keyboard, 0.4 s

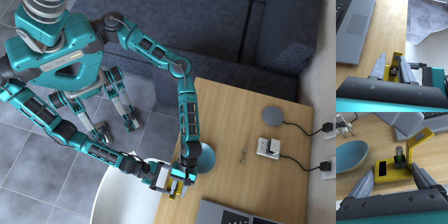R 13 1026 64, 85 45 -28, -31 0 -95, 89. L 39 938 18, -21 71 -67, -95 0 30, 32. Camera 1047, 0 93 35, 100 0 0

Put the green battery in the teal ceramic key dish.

R> x11 L> a1 f8 w40
